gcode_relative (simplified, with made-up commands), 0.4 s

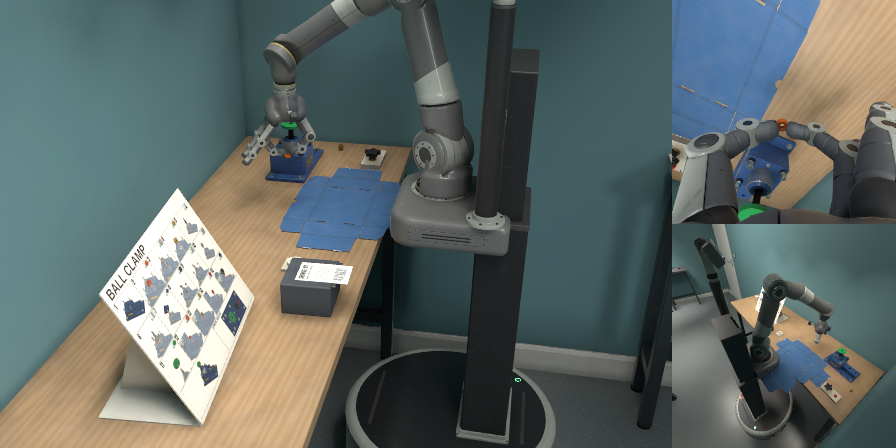R 498 -120 133, 0 1 -100, 89 46 1, 7, tips 0 -18 158, 30 115 166, 0 12 160, -30 109 170. Base. Camera -110 1823 953, 21 -87 -45, -97 -23 -1

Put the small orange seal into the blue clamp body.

G91 G1 X13.7 Y-84.8 Z31.1 A0.1 B0.0 C-6.6 S0.0
